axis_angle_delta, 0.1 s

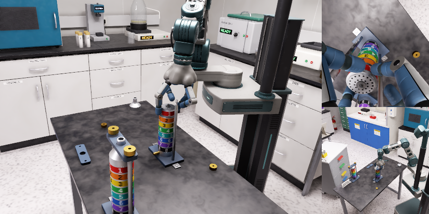R 379 376 190, 6 3 -100, -40 92 0, 47, tips 0 -33 128, 1 0 151, 0 33 127, -71 0 159. Base. Camera 539 1201 573, -11 -90 -42, -99 11 4

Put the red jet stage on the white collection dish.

position: 0.0 0.1 -0.4; rotation: 0.77 -0.60 -0.23 0.1; thumb: 0.0 0.0 0.0; index: -0.6 0.0 -0.4; middle: 0.0 0.0 0.0; ring: 1.0 0.0 0.0
